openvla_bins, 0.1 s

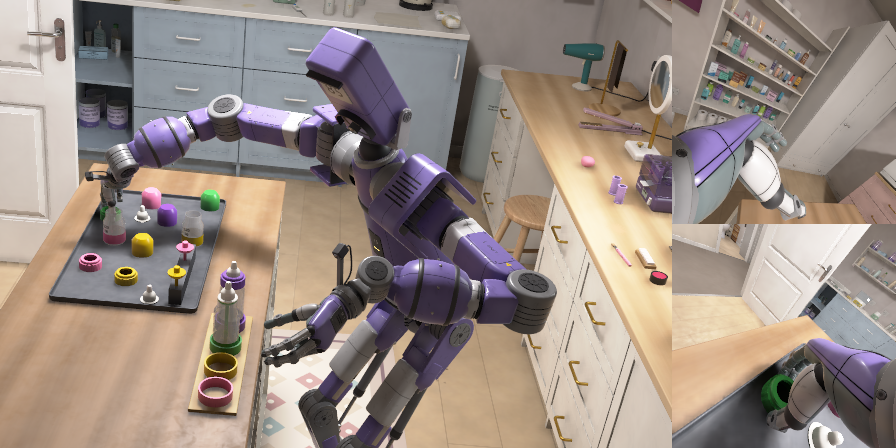R -609 -32 2408, -10 88 46, -37 -46 81, 48, tips 15 13 125, 24 77 125, 6 77 125, -10 40 64. L -113 200 1550, -94 32 10, -7 -46 88, 80, tips 15 1 124, 24 -95 126, 6 -94 126, -10 -40 66. Base. Camera 1155, 10 -88 -46

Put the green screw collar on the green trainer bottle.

129 123 126 128 128 128 89 128 129 127 128 127 128 128 127 128 128 128 127 127 128 132 128 131 130 205 128 126 128 128 129 128 128 129 128 128 128 128 128 128 128
